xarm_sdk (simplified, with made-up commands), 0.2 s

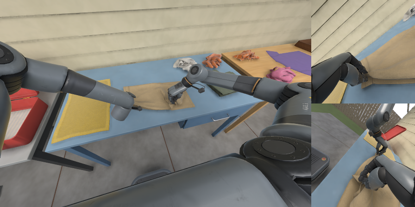R 498 -231 883, -1 0 -100, 11 99 0, 0, tips 11 49 119, 24 47 121, 6 46 64, -14 43 57. L 601 54 854, 41 0 -91, -91 -1 -41, 0, tips 17 -41 124, 24 -58 126, 6 -58 126, -13 -49 121. Base. Head -14 52. Camera 124 -19 1391, 60 -15 -78, -25 -97 0
right.set_servo_cartesian([498.2, -231.1, 883.0, 179.8, -0.7, 173.9])
right.set_gripper_position(0)
right.move_thumb(10.7, 49.2, 119.3)
right.move_index(23.5, 46.7, 121.2)
right.move_middle(5.6, 45.7, 63.7)
right.move_ring(-13.6, 42.9, 56.9)
left.set_servo_cartesian([600.7, 54.4, 853.9, -155.9, -0.5, -89.6])
left.set_gripper_position(1)
left.move_thumb(16.5, -41.3, 123.9)
left.move_index(24.4, -57.5, 126.0)
left.move_middle(5.6, -58.3, 125.7)
left.move_ring(-12.7, -48.6, 121.1)
base.move(0.0, 0.0, 0.0)
head.move(-14.3, 51.6)

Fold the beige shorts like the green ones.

right.set_servo_cartesian([498.8, -205.3, 863.4, 180.0, -0.3, 173.9])
right.move_thumb(19.9, 65.4, 111.4)
right.move_index(22.5, 30.9, 111.9)
right.move_middle(5.6, 45.4, 63.6)
right.move_ring(-13.4, 42.4, 57.6)
left.set_servo_cartesian([599.3, 54.9, 850.9, -154.7, -0.2, -89.5])
left.set_gripper_position(0)
left.move_thumb(20.7, -71.3, 109.4)
left.move_index(22.4, -36.6, 117.1)
left.move_middle(5.6, -46.4, 120.2)
left.move_ring(-13.2, -48.7, 121.0)
base.move(0.0, -0.1, 0.0)
